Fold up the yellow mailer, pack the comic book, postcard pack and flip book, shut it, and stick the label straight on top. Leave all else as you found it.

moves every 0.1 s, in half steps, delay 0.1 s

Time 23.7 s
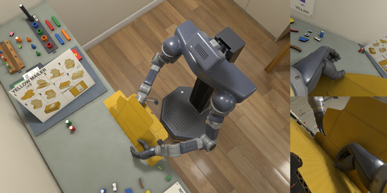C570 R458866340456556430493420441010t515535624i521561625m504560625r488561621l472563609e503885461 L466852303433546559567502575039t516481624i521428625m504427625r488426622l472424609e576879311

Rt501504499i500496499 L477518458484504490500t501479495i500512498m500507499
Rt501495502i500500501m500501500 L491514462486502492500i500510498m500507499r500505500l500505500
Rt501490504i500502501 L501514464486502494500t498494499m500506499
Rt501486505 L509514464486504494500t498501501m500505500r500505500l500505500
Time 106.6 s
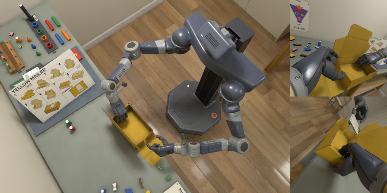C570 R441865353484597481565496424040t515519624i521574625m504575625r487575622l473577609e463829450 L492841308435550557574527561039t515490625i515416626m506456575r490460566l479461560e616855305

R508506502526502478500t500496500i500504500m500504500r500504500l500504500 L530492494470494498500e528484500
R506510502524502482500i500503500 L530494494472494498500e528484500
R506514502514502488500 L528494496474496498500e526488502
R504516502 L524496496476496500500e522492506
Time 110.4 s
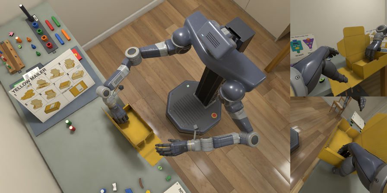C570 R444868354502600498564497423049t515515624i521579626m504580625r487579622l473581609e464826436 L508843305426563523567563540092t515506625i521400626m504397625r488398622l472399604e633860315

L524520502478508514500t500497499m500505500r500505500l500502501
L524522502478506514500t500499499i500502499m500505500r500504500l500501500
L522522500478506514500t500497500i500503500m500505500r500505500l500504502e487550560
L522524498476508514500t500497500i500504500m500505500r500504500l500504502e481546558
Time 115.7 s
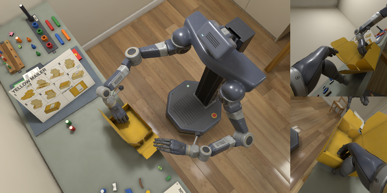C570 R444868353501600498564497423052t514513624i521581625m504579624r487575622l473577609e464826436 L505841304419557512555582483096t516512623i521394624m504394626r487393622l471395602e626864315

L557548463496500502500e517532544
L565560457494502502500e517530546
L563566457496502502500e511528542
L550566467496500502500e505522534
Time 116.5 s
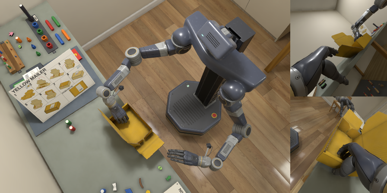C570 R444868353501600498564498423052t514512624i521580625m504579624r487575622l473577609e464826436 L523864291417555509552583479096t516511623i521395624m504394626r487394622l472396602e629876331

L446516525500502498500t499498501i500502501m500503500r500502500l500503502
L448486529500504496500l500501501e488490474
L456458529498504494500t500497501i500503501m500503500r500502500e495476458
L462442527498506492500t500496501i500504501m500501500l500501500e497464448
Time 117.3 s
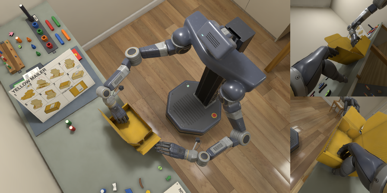C570 R444868353501600498564498423052t514512624i521580625m504579624r487575622l473577609e464826436 L504855302423562514557578474090t515505625i521401626m504399625r487398622l473402606e623868317

L445468541500508492500r500503500l499500500e461456451
L449476539500506492500t501482500i500508500m500506500e461458457
L455484537500506490500t500491499r500503500l500502501
L459490535498506486500t500496499i500501499m500504500
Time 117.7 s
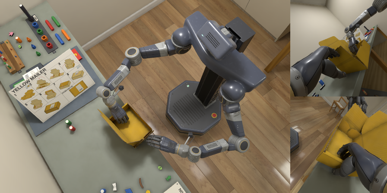C570 R444868353501600498564498423052t514512624i521580625m504578624r487575622l473577609e464826436 L493847310428567518561574470064t515488627i520413627m504404625r487402622l472402606e616857306

L461496535496508484500t500504499i500498499r500504500l501503501
L461508535492512482500t500517498i501488498m500500499
L457520539490518478500t500512499i502486499m500503500r500506500l500504502e440450473
Rt501509500 L455530537490522476500t500510499i503483498m500501500r500503500l500503501e434452477
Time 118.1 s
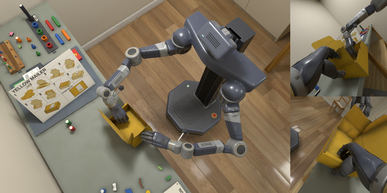C570 R444868353501600498563498423052t514511624i521579624m504577624r487575622l473577609e464826436 L486846316436575520566566464058t515487625i519421626m504408625r487405622l472405607e607848299

Ri500498501 L460530531490522476500t500501499i503489498m500504500r500505500l500504502
L472530518490522476500t500499500m500502500
L482528506488522474500t500497500i501505501m500504500r500503500l500504501
L486524498488522474500t500495500i499508501m500501500r500503500
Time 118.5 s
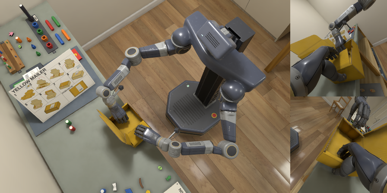C570 R443868354501600498564498423052t514513625i521580625m504578625r487575622l473577609e464826436 L478853323454586523569551449072t515495624i522405624m504411625r487411622l472409609e593838295

Rt501506499 L488516496488520476500t500489500i499511502m500503500r500505500l500504500
Ri500498500 L488510492488518478500t501478498i499514500m500505500
Rt501505499 L486508492490518480500t501479498i499513500m500507500r500505500l500504500
Rt501505500 L486508492488512480500t500490499i499507500m500504500
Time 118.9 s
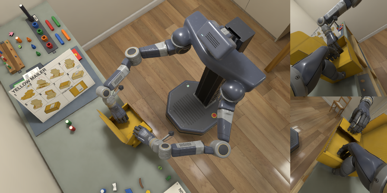C570 R443868354501600498564498423052t514512624i521580625m504578625r487575622l473577609e464826436 L476857322474594520568533434057t516487624i521415625m504414625r488415622l473414609e580830295

L488510498484508480500t498494499i500504500m500504500r500507500l500508500e454458511
Rt501507500 L492516500482504480500t497498500i500501500m500502500e464462511
Rt501508500 L496520500482500482500t496498500l500504500e472468508
Ri501498501 L498522500484498484500t497495500i500503500m500504500r500504500l500502500
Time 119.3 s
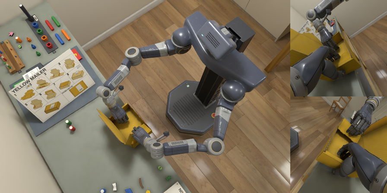C570 R443868353501600498563498423052t515511624i520580625m504578624r487575622l473577609e464826436 L475859321489599511566516427047t517483624i521421625m504419625r488422622l473421609e571822298

L500520498488500486500t499494499r500504500
Ri501497500 L502518498490500490500i500504500r500504500l499502500
L504516496490498492500t501494499i500503500m500503500r500503500l499503500
Ri501498500 L504516496492500492500t501494500i500504500m500503500r500501500l499504500
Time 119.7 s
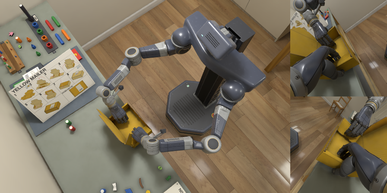C570 R443868354501600498563497423052t515512624i520580625m504578625r487575622l473577609e464826436 L475862320499600501567502426041t514480624i521424625m504423625r488426622l473423609e567818299

Rt500506500 L504514496494500492500t501495500m500503500r500501500l500504500
L504512496t501496500i500504500m500503500r500502500
L504510498496500498500t501494499i500505500m500504500l500503500
L506508496498500498500t501493499m500504500l500503500
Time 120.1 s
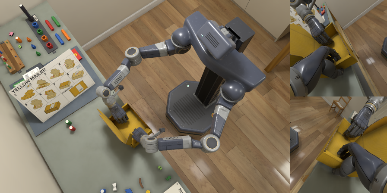C570 R443868354501600498563498423052t515512625i520580625m504578624r487575622l473577609e463826437 L476864319503600496567495426034t515475624i521427625m504426625r488428622l472428609e566817300

L504506496t501492498i500505499m500504499r500502500l500503500
L504506496t501491499i500506499m500504500l500503500
L504506496t501491498i500507498m500504499r500502499l500503500
L504506496t501491498m500504499r500502499
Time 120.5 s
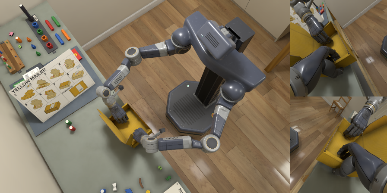C570 R443868354501600498563498423052t515512625i520580625m504578624r487575622l473577609e463826437 L477865318504600495567494426025t515471623i521431625m504430624r488430622l472431609e566817299

L506506496498498498500t501490498i500508499m500505499l500502500
L506506494t501490497i500509498m500506499
L506506494500500498500t501489497
L506508494t501488496i499511497m500507498l500501500
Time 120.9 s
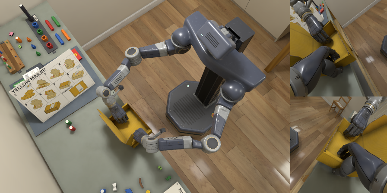C570 R443868354501600498563498423052t515512625i520580625m504578625r487575622l473577609e463826437 L477865318504600494567493426022t515468623i521432625m504431625r488431621l472433609e567817299

L508508492t501487496r500502500
L508508492502500502500i499512497
L508508492506498506500t502486496m500508498
L508508490516498514500t502485496i500513497r500503499
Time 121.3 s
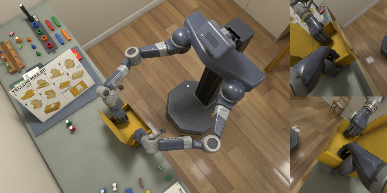C570 R443868354501600498563497423052t515513625i520581625m504578625r487575622l473577609e463826437 L477865318503600496567495426021t515468623i521432625m504431625r488431621l472434609e567818299

L510508488524500520500t502484495i500514497m501509498e536546489
L510508488528500524500t502483494i500515496m501510497r500504499l500501500e538552491
L508506492528498526500t503484494i500516495m501511496l500502500e538558495
L506506496524498522500t502485495i499516495r500504499l500503499e528552500
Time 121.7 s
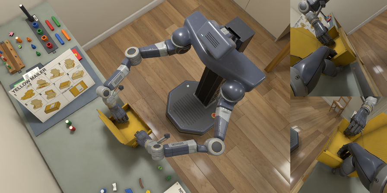C570 R443868354501600498563498423052t515513625i520581625m504578625r487575622l473577609e463826437 L478866317489599511566515427014t515463622i521434625m504433625r487432621l472434609e574826297

L502504498516500514500m500508497r500504499l500504499
L498502502502500500500t502486495m500506498r500501500l500505499
L496500504488498488500t502485494i500510496r500501501l500504500
L496500506484498484500t503483494i500511496m500505499
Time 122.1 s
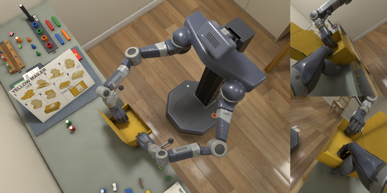C570 R443868353501600498563498423052t515512625i521580625m504578624r487575622l473577609e463826437 L479866316481596521564528429004t515460621i520441624m504440623r487437620l472435609e578832297

L496502506486500486500t503482493i500512496r500502500l501504500
L496502504490500492500m500506498r500503499
Lt503481492i499513495m500507497l500504499
L498502502500498498500i499513495
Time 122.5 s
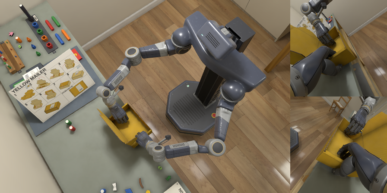C570 R443868353501600498563498423052t515512625i521580625m504578624r487575622l473577609e464826436 L478866316490599510566514426004t516460621i521441624m504440624r487438620l473438609e574826297

Lt503480492i499513495
L498504502
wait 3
L496504500500502500500t502482493i500511496
L494504500t502486495i500509497m500505498
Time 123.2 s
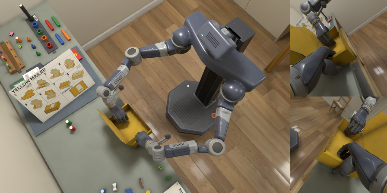C570 R443868354501600498563498423052t515512625i521580625m504578624r487575622l473577609e464826437 L478866316491599510567513427004t515460622i520442624m504441623r487439620l472439609e574825297

L494504500t501491497i500507498m500504499l500502500
L492504500502500500500t500497499i500502499m500501500r500500501l500501500
L492504498t499500500i499499500m500499500r500499500l500499500
R502516502504498502500 L490504496500502502500t499501500i499498500m500498500r500498500l500498500
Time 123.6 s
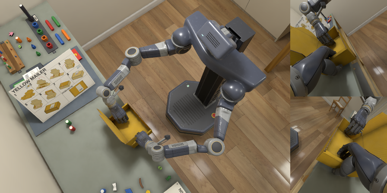C570 R443868354501600498563498422052t515512625i520580625m504578624r487575622l473577609e464826436 L478865316491599510565513426005t516461622i521442624m504441624r487439620l472439609e573825297

L488502494496502504500t499499500i499499500m500499500r500500499
L488498494490500512500t499499499i500499500m500499500l499498500e508498498
R504516504 L490492494482500522500t499499499r500500501l499498500e522498492
L494490496476500526500r500499500l499498500e534498487
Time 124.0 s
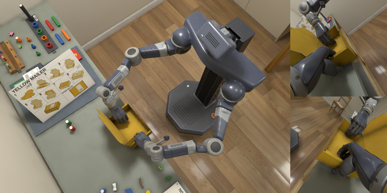C570 R443868353501600498563498423052t515512625i521580625m504578624r487575622l473577609e464825436 L476866315487599507564514424009t516464623i520440624m504439624r487438620l472437609e573825297

L496488498476500528500m500499500l500498500
L494490498476500528500t499498499
L494492496474498528500
L494494496474500528500
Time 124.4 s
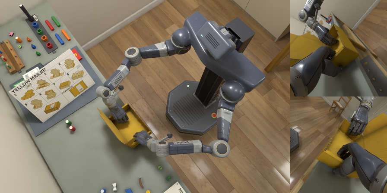C570 R443868354501600498563498423052t515512625i521580625m504578624r487575622l473577609e463826436 L474864313467594490561513422011t515465623i520439624m504438624r487438620l472435609e581826295

Rm500501501 L492494494476500528500t500497499m500501500l500501500e530508496
L492494494476500528500t500496499
Rt500505499 L492494494476500528500i500501500r500501500
L492498494476500526500
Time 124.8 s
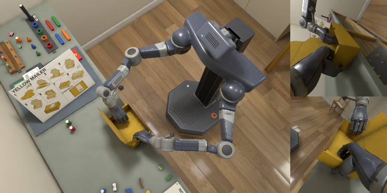C570 R443868354501600498563498423052t515512625i521580625m504578625r487575622l473577609e463826436 L471862311448581473559511420010t516464622i520439624m504439624r487437620l472435609e587828293

L492502494478500522500t499504502i501497501m500497502r500501502l500501500
L494512498486500514500t499502501i501499500m500498501r500503502l500504500
L498520498t500497500i500501500m500500501
L500522500500500502500t501492498i500505499m500503499r500499500l500499500
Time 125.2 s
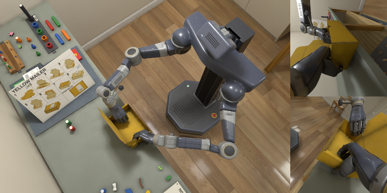C570 R443868353501600498563498423052t515512624i521580625m504578625r487575622l473577609e463826436 L469862310436567462557509419013t515466623i521438625m504437625r487439622l472437609e591832294

L500522500t500496499i500502500m500502500r500502500l500501500
L502526502t500505501i500498501m500500501r500497500l500497500e498512504
L502532500t501506502m500499501e498512504
L500534500e498514504
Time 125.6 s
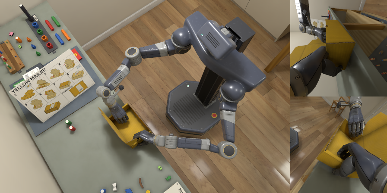C570 R443868354501600498563498423052t515512624i520580625m504578625r487575622l473577609e464826436 L469864310435566462558510419010t514465623i521441625m504439625r487440622l472438609e592834294

Lr500499500
L502526496t500499500
L502518496
Rt500504500i501499500 L500508496
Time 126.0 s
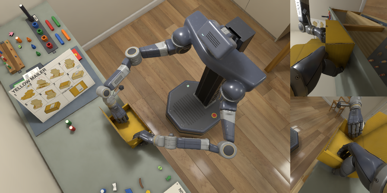C570 R443868354501600498563498423052t515512624i520580625m504578625r487575622l473577609e464826436 L469865310437568464558511419016t515470625i521439625m504438625r487437622l472436609e591834294

L500500496
L502498498
Rt500505500i500498501 L502500498
Rt500506500
